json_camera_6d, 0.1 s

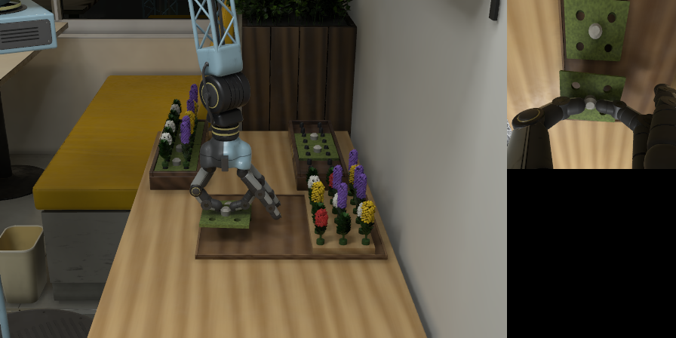R -61 91 1580, 0 92 39, 100 0 0, 16, tips 0 -22 158, 30 112 167, 0 17 160, -30 111 168. Base. Camera 780, 0 -92 -39
{"arm": {"position": [-0.061, 0.091, 1.580], "rotation": [-0.002, -0.395, 0.919, 1.000, 0.001, 0.002], "gripper": 0.016, "thumb": [0.000, -0.022, 0.158], "index": [0.030, 0.112, 0.167], "middle": [0.000, 0.017, 0.160], "ring": [-0.030, 0.111, 0.168]}, "base": [0.000, 0.000, 0.000]}

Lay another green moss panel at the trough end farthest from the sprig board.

{"arm": {"position": [-0.049, 0.039, 1.593], "rotation": [-0.001, -0.394, 0.919, 1.000, 0.005, 0.003], "gripper": 0.001, "thumb": [0.000, -0.016, 0.155], "index": [0.030, 0.106, 0.171], "middle": [0.000, 0.008, 0.156], "ring": [-0.030, 0.106, 0.171]}, "base": [0.000, 0.000, 0.000]}
